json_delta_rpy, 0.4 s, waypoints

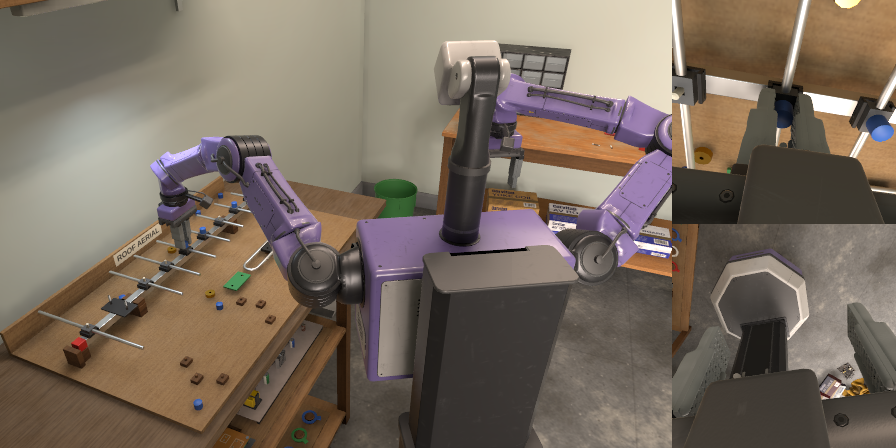R 380 -189 300, 0 0 -100, 0 -100 0, 94. L 537 572 93, 0 0 -100, 87 -50 0, 15. Base. Camera -676 287 859, 85 -9 -52, -11 -99 -1

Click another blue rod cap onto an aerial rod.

{"right": {"position": {"x": 0.1, "y": 0.0, "z": 0.0}}, "left": {"position": {"x": -0.1, "y": -0.2, "z": -16.6}, "grip": 0.00}, "base": {"forward": -0.1, "left": 0.0, "turn_left": 0.0}}
